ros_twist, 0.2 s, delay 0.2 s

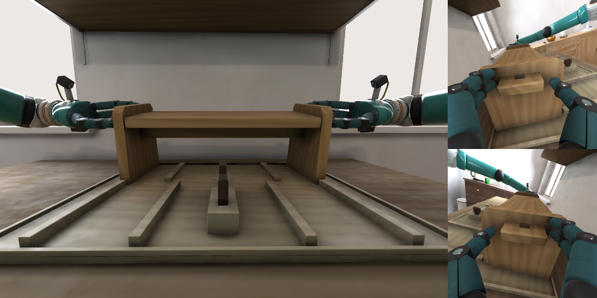R 628 -229 151, -5 100 -6, 95 7 31, 92, tips 0 -55 145, 12 53 146, -12 54 146. L 627 233 151, -5 -100 -4, -95 6 -31, 92, tips 0 55 145, 12 -54 147, -12 -54 147. Base. Head 0 8. Camera 184 0 136, 99 0 -14, 0 -100 0

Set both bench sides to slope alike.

right_twist: {linear: {x: 0.001, y: 0.023, z: 0.000}, angular: {x: 0.00, y: 0.00, z: 0.00}}
right_gripper: {position: 0.092}
right_thumb: {thumb_x: 0.000, thumb_y: 0.000, thumb_z: 0.000}
right_index: {index_x: 0.000, index_y: 0.000, index_z: 0.000}
right_middle: {middle_x: 0.000, middle_y: 0.000, middle_z: 0.000}
left_twist: {linear: {x: 0.001, y: -0.026, z: 0.000}, angular: {x: 0.00, y: 0.00, z: 0.00}}
left_gripper: {position: 0.092}
left_thumb: {thumb_x: 0.000, thumb_y: 0.000, thumb_z: 0.000}
left_index: {index_x: 0.000, index_y: 0.000, index_z: 0.000}
left_middle: {middle_x: 0.000, middle_y: 0.000, middle_z: 0.000}
cmd_vel: {linear: {x: 0.000, y: 0.000}, angular: {z: 0.00}}
head: {pan: 0.00, tilt: 0.00}
